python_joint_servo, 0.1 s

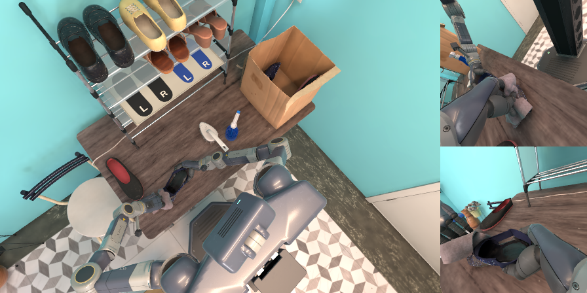R joints 67 44 -128 83 -27 9 129, 410 -20 37, -13 81 -58, 99 16 1, 49, tips 17 15 125, 20 79 126, 4 79 126, -12 78 122, -28 72 110. L joints 48 82 -130 89 -52 39 75, 387 162 59, 16 -1 -99, 41 91 6, 0, tips 23 -70 111, 18 -84 126, 5 -35 119, -12 -60 122, -27 -63 109. Torso joints 619. Base. Camera 120 69 1467, 18 -24 -95, -69 -72 5
right.servo_j([1.163, 0.776, -2.227, 1.448, -0.470, 0.154, 2.256])
right.gripper.move(0.049)
right.move_thumb(0.017, 0.015, 0.125)
right.move_index(0.020, 0.079, 0.126)
right.move_middle(0.004, 0.079, 0.126)
right.move_ring(-0.012, 0.078, 0.122)
right.move_little(-0.028, 0.072, 0.110)
left.servo_j([0.845, 1.438, -2.269, 1.556, -0.906, 0.684, 1.303])
left.gripper.move(0.000)
left.move_thumb(0.023, -0.070, 0.111)
left.move_index(0.018, -0.084, 0.126)
left.move_middle(0.005, -0.035, 0.119)
left.move_ring(-0.012, -0.060, 0.122)
left.move_little(-0.027, -0.063, 0.109)
torso.move(0.619)
base.move(0.000, 0.000, 0.000)

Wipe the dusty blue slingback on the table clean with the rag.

right.servo_j([1.166, 0.774, -2.227, 1.449, -0.469, 0.156, 2.255])
right.gripper.move(0.035)
right.move_thumb(0.020, 0.067, 0.104)
right.move_index(0.020, 0.049, 0.118)
right.move_middle(0.004, 0.063, 0.121)
right.move_ring(-0.012, 0.072, 0.121)
right.move_little(-0.027, 0.070, 0.109)
left.servo_j([0.839, 1.433, -2.276, 1.558, -0.917, 0.667, 1.300])
left.move_thumb(0.021, -0.079, 0.104)
left.move_index(0.020, -0.068, 0.125)
left.move_ring(-0.012, -0.061, 0.122)
